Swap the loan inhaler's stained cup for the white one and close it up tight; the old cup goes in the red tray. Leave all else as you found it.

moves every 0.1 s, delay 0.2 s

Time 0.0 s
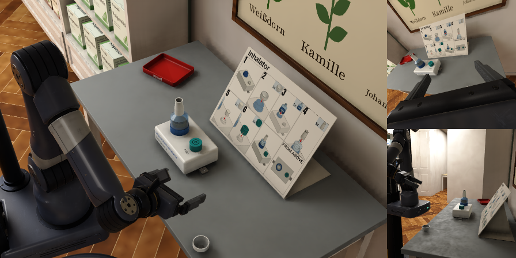C543 R495733451557543570576503435110e421654461

hold
R500500504
R500500510499500501500
R499499520497499502500
R498499532495499503500
R498499543493499504500
R498499550492499505500
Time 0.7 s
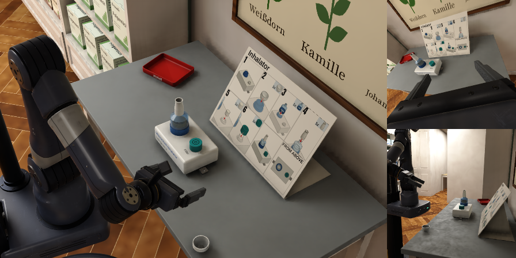C543 R495733457556546569577503436110e419653465

R497499554492499506500
R497500554491499506500
R497500554491498506500
R498500553491498506500
R498501553490499507500
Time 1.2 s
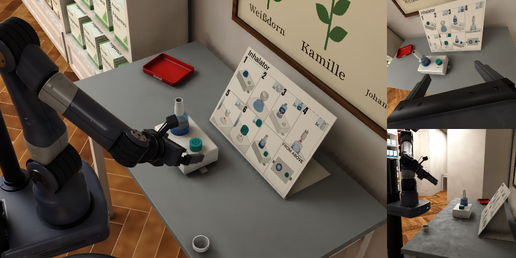C543 R494733486549562561578501437110e402652480

R498501553490499507500
R498502553490498507500
R498503553489498508500
R498505552488498509500
R498507551487497509500
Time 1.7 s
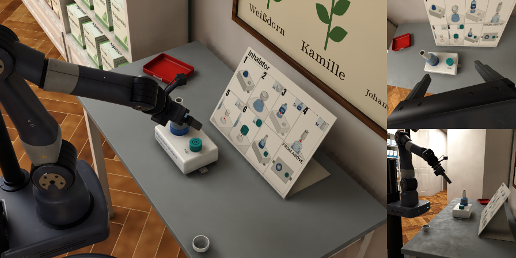C543 R492735516537579549580500440110e394653474

R498510550485497510500
R497513549483497512500
R496517544482497513500
R496519537482497513500
R497520529484497511500
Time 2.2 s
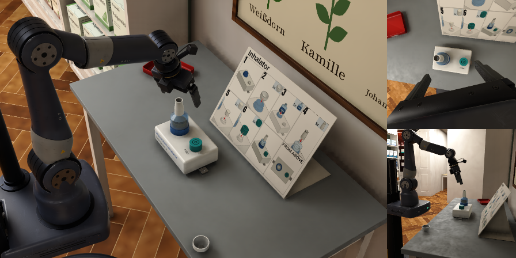C543 R491740543517596524583499444110e414652480

R498520519488498509500
R498516510492499506500
R499511505
R499505501499500501500
hold
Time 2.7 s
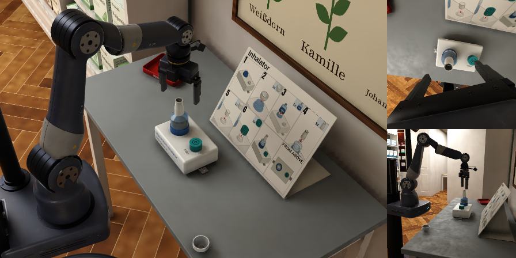C543 R489750556500600500585500448110e433659500

hold
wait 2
R500499498
hold
hold
R500500499500499500468
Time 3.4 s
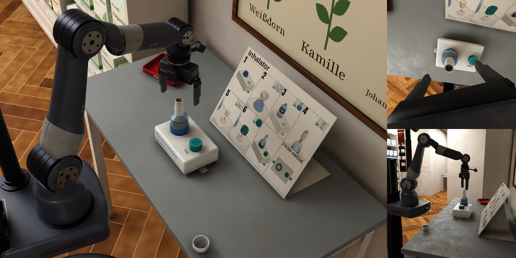C543 R489751556500600500585500447110e434659501

R499504500
R498511501
R497521502501499500500
R498530502501498499500
R499534501
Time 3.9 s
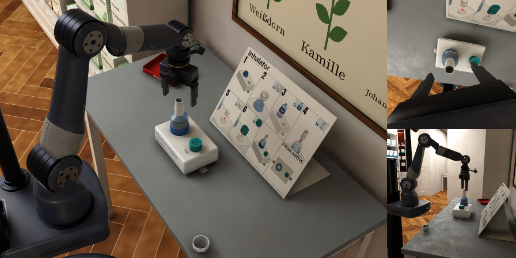C543 R489755556500600500586500448088e434659502

R499534500
R499530499
R500523499
R500514499
R500506499
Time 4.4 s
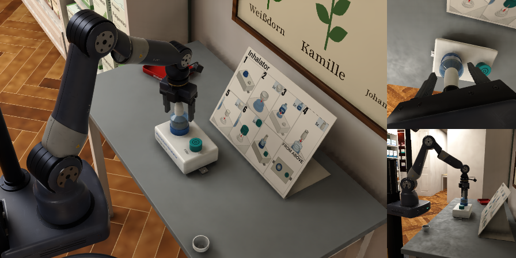C543 R488772557500600500586500450078e439663507

R499502499
hold
hold
R500499499500500500467
hold
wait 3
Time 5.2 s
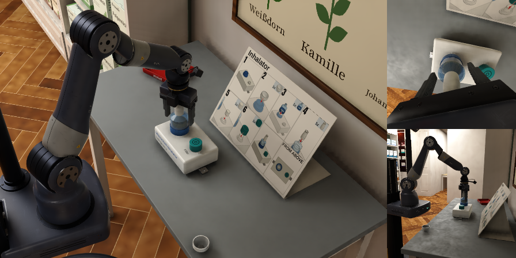C543 R488776557500600500586500450078e441664509

hold
hold
hold
hold
hold
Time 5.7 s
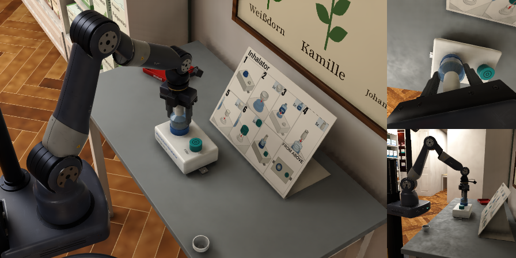C543 R488776557500600500586500450059e441664509

R500499499500494500500
R500499499500487500500
R500499499500477500500
R500499499500467500500
R500499499500458500500
R499499499499451500500
R499499499499447500500
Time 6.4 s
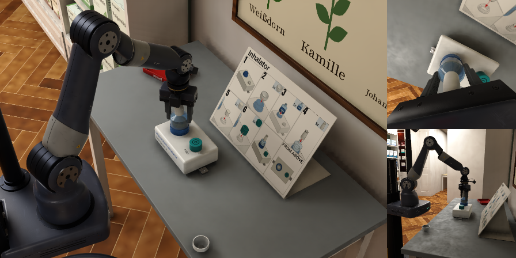C543 R488776557500600500598500480059e441664509

R499499499499447500500
R499499499500447500500
R499499499499448500500
R499499499499448500500
R499499499499447501500
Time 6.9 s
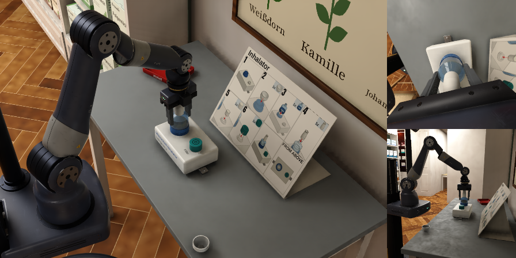C543 R488775557500600501572500570059e441664509

R499499499499447501500
R499498499499448500500
R499498499499447500500
R499498499499448500500
R499498498498447500500
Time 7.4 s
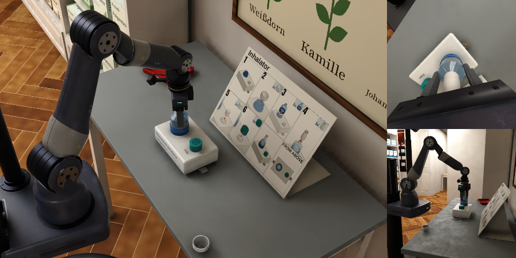C543 R488775557500600501480499598059e441664509

R499498498498447499500
R499498498499448499500
R500498498499447499500
R500498498499447499500
R500498498499447498500
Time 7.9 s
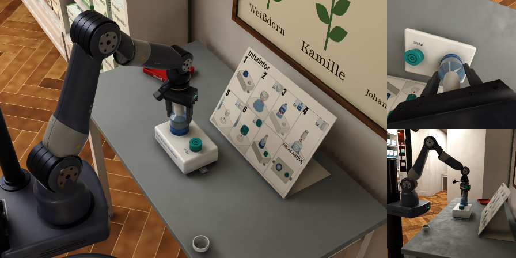C543 R488775557499600501407499536059e441664509

R500498499499448498500
R500498499500447498500
R500498499500447499500
R500498499500447499500
R500498499500447499500
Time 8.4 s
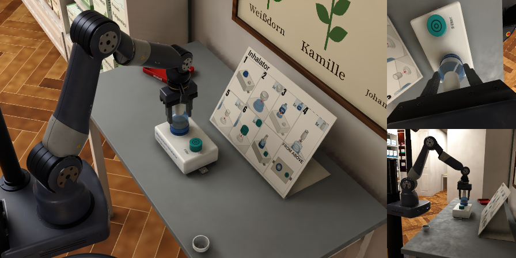C543 R488775557499600500419499441059e441665509

R500498499500448499500
R500498499500448499500
R500498499500449500500
R500498499500458500500
R500498499500470500500
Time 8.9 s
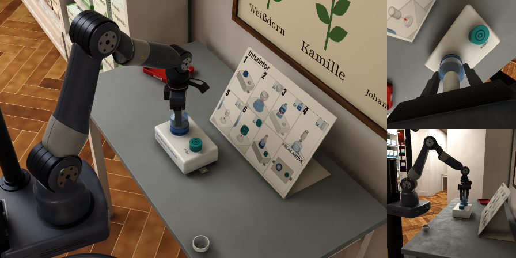C543 R488775557500600500507500400059e441664509

R500498499500484500500
hold
R500499499500499500500
hold
hold
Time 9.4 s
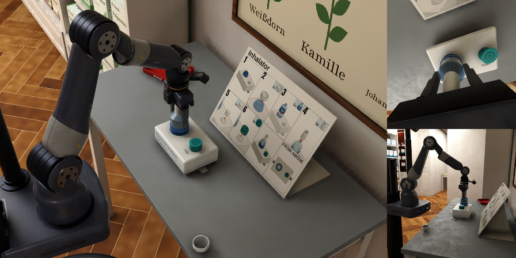C543 R488775557500600500552500414059e441664509

R500499499500500500510
R500499499500500500509
hold
R499499499
R499499499500502500500
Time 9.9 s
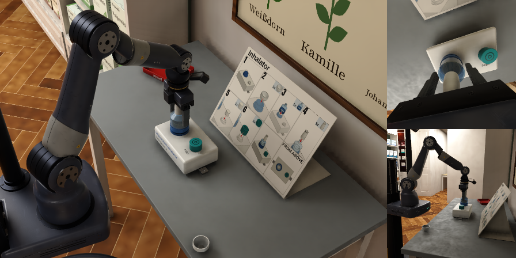C543 R488774557500600500552500415069e441664509

R500499499500512500500
R500500499501524500500
R500500499501536500500
R499499499500545500500
R499499499500548500500
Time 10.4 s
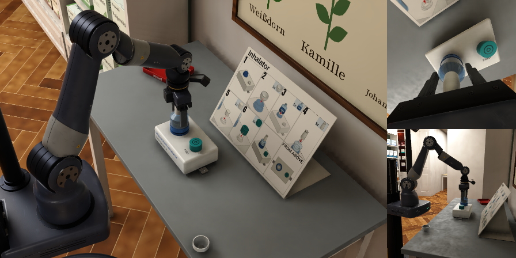C543 R488775557500600500528500404068e441664509

R500499499500550500500
R500499499500550500500
R500500499500549500500
R500500499501550500500
R500499499501550499500
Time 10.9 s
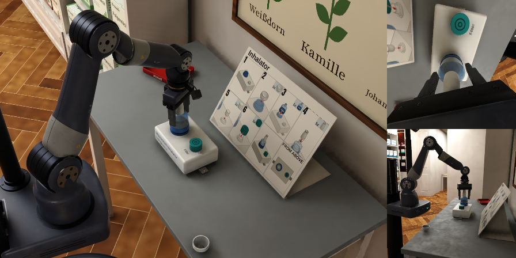C543 R488774557500600500441500419068e441664509

R499499498500549500500
R499499499500549500500
R500500499500550500500
R500500499501550500500
R500499499501550500500
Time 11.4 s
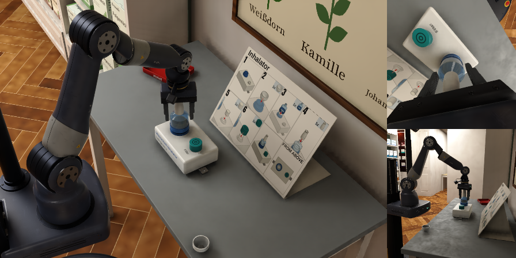C543 R488774557500600499400500501068e441664509

R499499499500549500500
R499499499500550500500
R500499499501550500500
R500499499501549500500
R500500499500548500500
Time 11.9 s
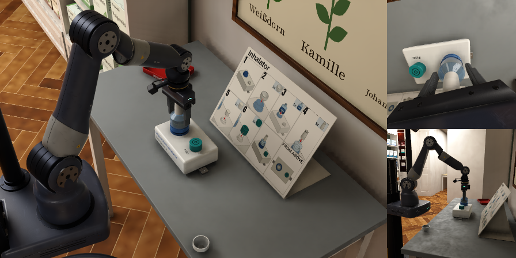C543 R488774557500600499443500582068e441664509

R500500499500542500500
R499499499501534500500
R499499499501524500500
R500499499500515500500
R500500499500507500500
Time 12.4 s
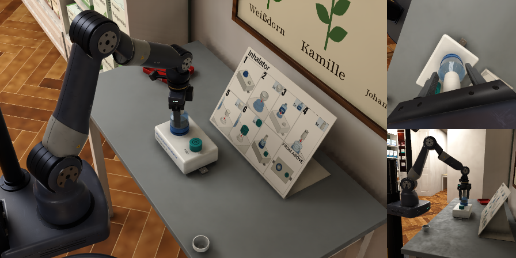C543 R488774557499600500516500599068e441664509

hold
hold
R500499499500500500477
hold
hold
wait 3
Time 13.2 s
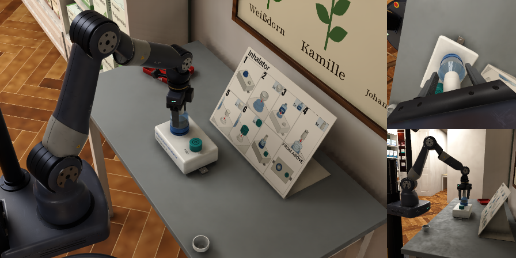C543 R488774557499600500526500597068e441664509

hold
hold
R499499499500498500500
R499499499500488500500
R499499499500476500500
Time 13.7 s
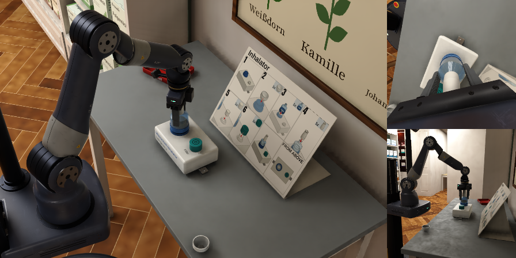C543 R488774557499600500526500597059e441664509

R499499499500463500500
R499499499500453500500
R500499499500448500500
R500499499499448500500
R500499499499448500500
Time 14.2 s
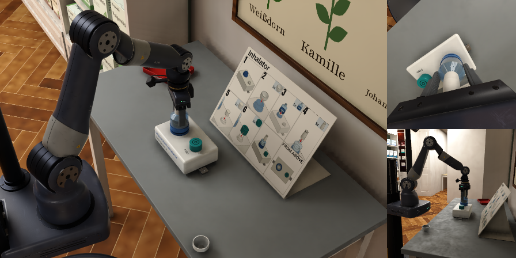C543 R488774557500600500463500593059e441664509

R500499499499447500500
R500499499499447499500
R500499499499447499500
R500499499499448499500
R500499499500447499500
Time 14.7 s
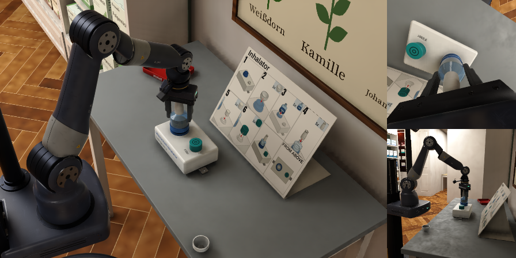C543 R488774557499600500402499519059e441664509

R500499499500447499500
R500499499500447499500
R500499499500448499500
R500499499500447499500
R500499499500447499500
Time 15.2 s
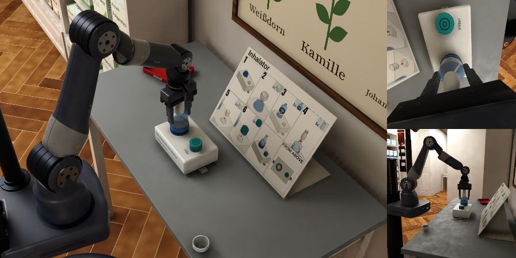C543 R488774557500600500431500428059e441664509

R500499499500448499500
R500499499500448499500
R500498499500449500500
R500497499500462500500
R500496499500476500500
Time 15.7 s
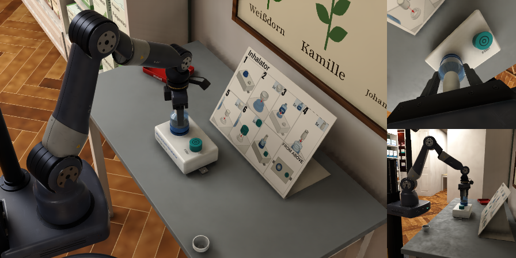C543 R488774557500600500523500403059e440664508

R499497499500489500500
R499499499500497500500
hold
hold
R500493499
R500485499
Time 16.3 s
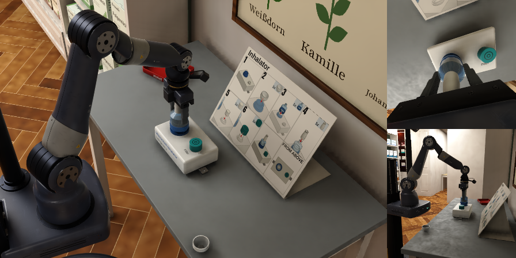C543 R488773557500600500552500415059e440664508

R500474499
R499467501
R498468510500498500500
R495476521500497500500
R493487533500496500500
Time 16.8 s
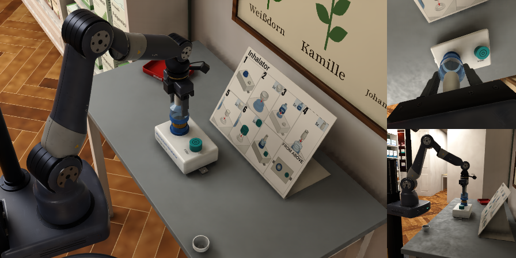C543 R488763557500600500552500414059e437661505

R492497543500495500500
R492508545500495500500
R492517543500495500500
R493527536501495500500
R494536529501496500500
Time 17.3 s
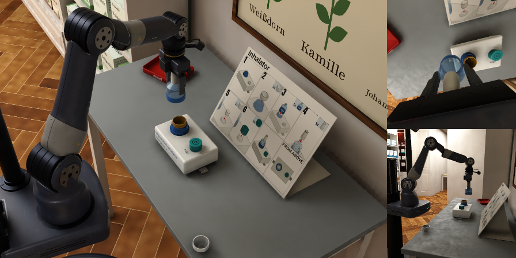C543 R485758576500600500559500419059e437665514

R496543520501497500500
R497547513
R498545509501499500500
R498540507
R499530504
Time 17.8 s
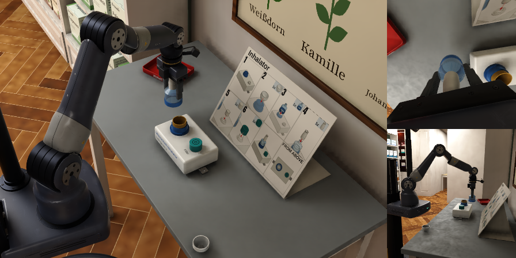C543 R482779591500600500564500423059e442677529

R499519501
R499510500
R500504499500499500500
hold
R500500499500500500517
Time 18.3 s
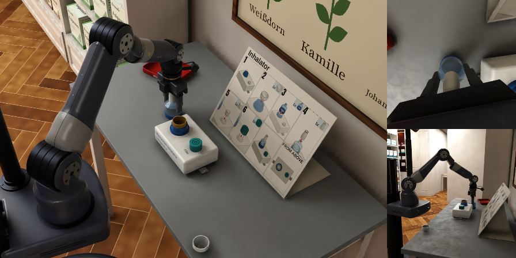C543 R482794594500600500564500423059e445684536

hold
hold
hold
hold
hold
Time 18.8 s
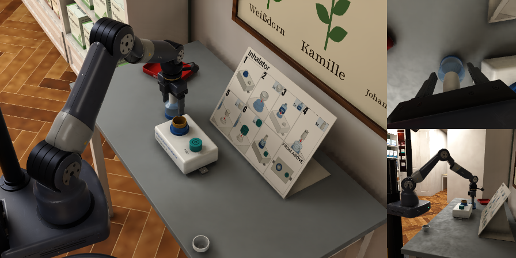C543 R482794594500600500565500424076e446685536

R500493498
R499485498
R499473499
R500463499
R500459499
R500458498500500499500
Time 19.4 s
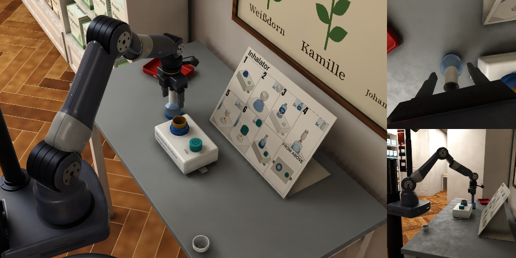C543 R482786594500600500565500424076e444682534

R500463491501500498500
R501469482503501497500
R503481469505502494500
R504492458507502491500
R505498451508502490500
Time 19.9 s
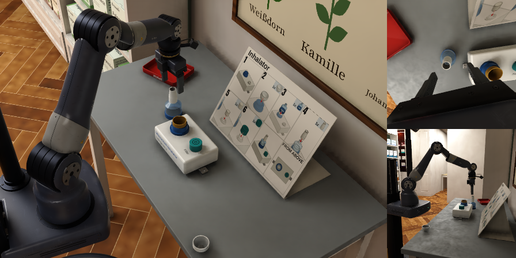C543 R482767589504600504564500423076e439672524

R505502449509502489500
R505504451509502489500
R504504454507502490500
R503503466505501493500
R502501478503501495500
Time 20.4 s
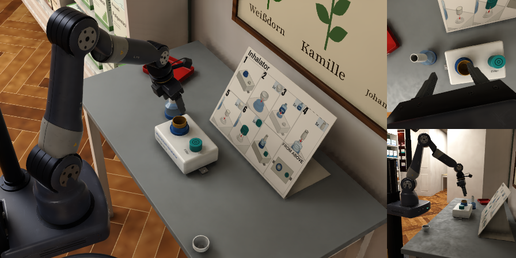C543 R485767563524595519561500421076e430659503

R501500489
hold
R500500499500500500500
hold
hold
R501503500500500500492
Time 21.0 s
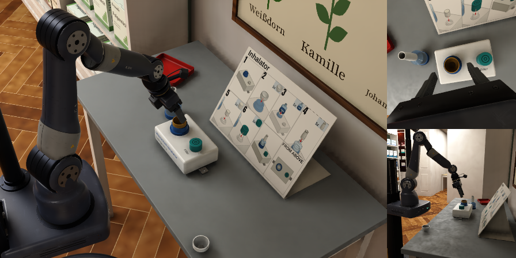C543 R486768555530593522560500420076e426656495

R502508501
R504514503
R506519504501500501500
R506518504
R505514503
R503509501
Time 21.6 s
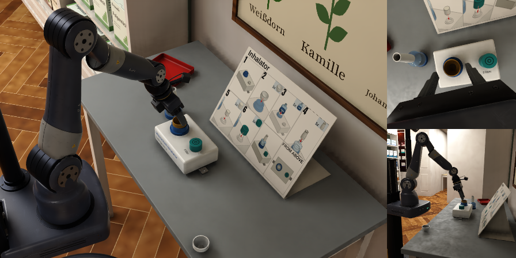C543 R487774556529593522560500420068e430658500

R501505500
R500502500
hold
hold
R500499499500500500473
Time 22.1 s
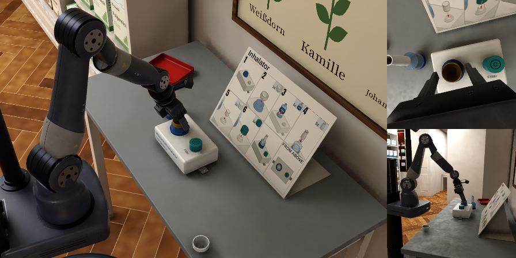C543 R489779557529593523560501420068e434660503

hold
hold
hold
hold
hold
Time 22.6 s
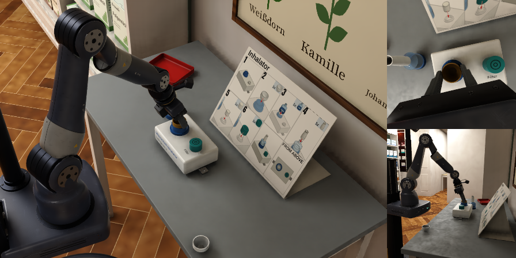C543 R489779557529593522560501420045e434660503

hold
R500500499500500500496
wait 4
R500494499
R500486499
R499476502
R498469506500499500500
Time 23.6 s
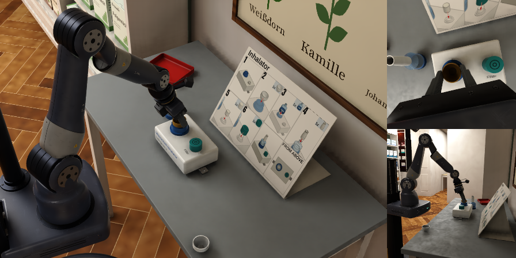C543 R489777557529593522560501420043e433660503

R497471518500498500500
R496476531500497500500
R495482541500495500500
R494486547500495500500
R494490550501495500500
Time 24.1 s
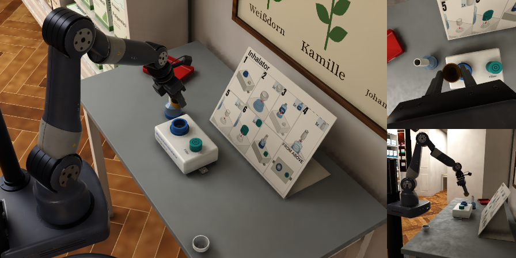C543 R488763568529593523563500422043e428657500

R493493551501495500500
R493496550501494500500
R493499550500494500500
R493502550500495500500
R493506549501495500500
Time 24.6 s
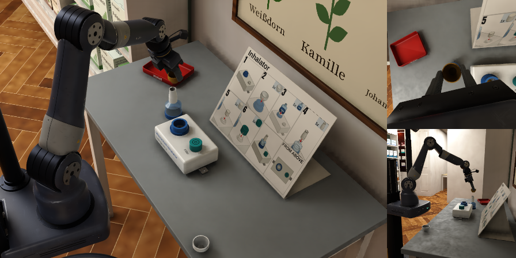C543 R484759596526593526571500429043e431663514

R494513546501495500500
R494520544501495500500
R494524543501495500500
R494526543501495500500
R494527542501496500500
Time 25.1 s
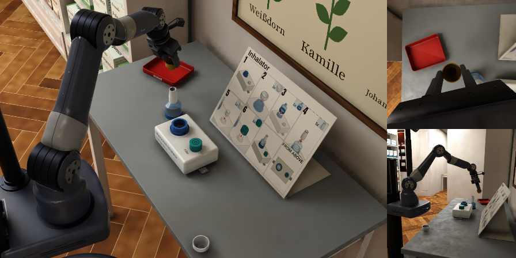C543 R481767623523593528577500436043e434677533

R494527541501496499500
R495527534501496499500
R496526526501497500500
R498519514
R500511505
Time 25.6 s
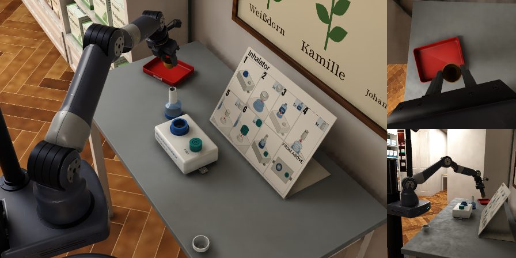C543 R478782644521593530582500442043e437698550

R500504500
hold
hold
R500499499
R500500499
R500503499
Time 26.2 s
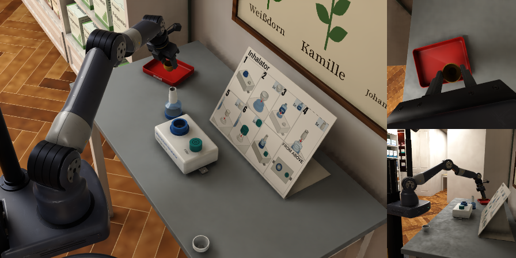C543 R477787647521593531582500443043e437704554

R500506499
R500512499
R500516499
R499516498
R499512498
